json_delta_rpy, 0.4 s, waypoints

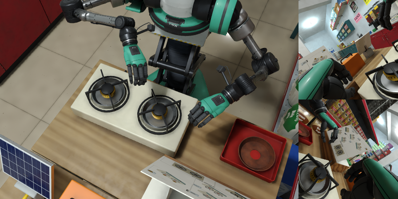R 490 -16 248, 42 14 -90, 61 69 39, 24, tips 15 27 124, 21 66 126, 4 66 125, -12 67 121, -27 69 110. L 549 229 201, 41 -39 -83, -69 47 -56, 14, tips 15 -32 124, 21 -61 125, 4 -61 126, -12 -62 121, -28 -64 109. Base. Camera 1040 279 1150, -46 -22 -86, -38 93 -3

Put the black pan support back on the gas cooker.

{"done": true}
